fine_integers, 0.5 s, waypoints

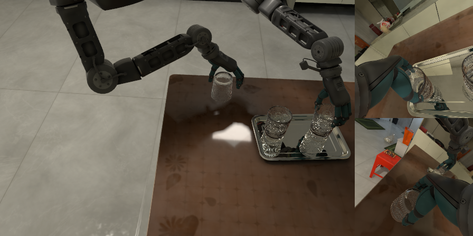R 340 160 828, 0 0 -100, 76 65 0, 91, tips 16 -6 124, 21 100 126, 4 100 125, -13 100 122. L 700 277 839, 0 0 -100, -96 29 0, 71, tips 15 -5 125, 21 -91 125, 4 -92 125, -13 -85 122. Base. Camera 950 -602 1623, -53 45 -72, 65 76 0
33961,15953,82838,13210,28497,75,9090,1552,-606,12431,2109,9987,12565,396,9981,12543,-1252,10016,12205,69974,27671,83881,18691,-25232,4,7136,1507,-515,12452,2084,-9148,12546,399,-9154,12516,-1280,-8523,12194,0,0,0

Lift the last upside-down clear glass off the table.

33996,15964,81690,13210,28499,79,9108,1548,-608,12428,2107,9982,12567,392,9963,12543,-1250,10034,12202,69987,27722,82812,18700,-25229,5,5642,1673,-3416,12150,2003,-7284,12551,402,-8211,12443,-1266,-8406,12192,-15,-11,0
